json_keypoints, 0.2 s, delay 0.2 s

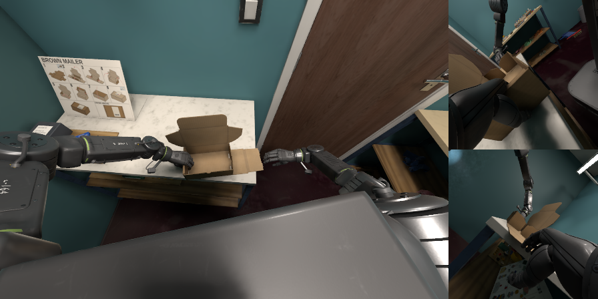R 387 -301 -13, 13 59 -79, 18 77 61, 53, tips 13 8 104, 18 74 105, 3 74 105, -10 73 102, -23 73 92. L 429 108 13, -2 -8 -100, 17 98 -9, 4, tips 13 -33 103, 17 -50 105, 4 -50 104, -10 -49 102, -23 -50 92. Base. Camera 117 -14 668, 50 -10 -86, -19 -98 0
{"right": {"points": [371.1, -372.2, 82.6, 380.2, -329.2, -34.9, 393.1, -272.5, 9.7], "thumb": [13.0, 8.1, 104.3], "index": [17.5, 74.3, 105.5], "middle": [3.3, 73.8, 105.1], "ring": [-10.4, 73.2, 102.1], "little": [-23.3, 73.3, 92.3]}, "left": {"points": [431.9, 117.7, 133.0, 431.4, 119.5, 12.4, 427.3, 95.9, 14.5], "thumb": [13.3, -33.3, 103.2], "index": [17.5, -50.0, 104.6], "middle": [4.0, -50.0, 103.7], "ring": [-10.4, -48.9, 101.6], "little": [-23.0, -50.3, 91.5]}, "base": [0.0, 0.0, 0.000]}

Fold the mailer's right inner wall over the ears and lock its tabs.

{"right": {"points": [373.2, -350.3, 82.2, 382.2, -306.0, -34.9, 394.9, -249.6, 10.5], "thumb": [13.0, 6.0, 104.3], "index": [17.2, 73.2, 105.5], "middle": [3.6, 72.7, 105.1], "ring": [-10.5, 73.4, 102.1], "little": [-23.3, 76.1, 91.3]}, "left": {"points": [431.8, 117.5, 126.6, 431.2, 117.5, 6.2, 427.9, 97.9, 7.9], "thumb": [15.1, -51.0, 95.6], "index": [16.9, -40.0, 101.4], "middle": [3.3, -46.8, 102.1], "ring": [-10.2, -47.4, 101.4], "little": [-22.9, -50.3, 91.6]}}
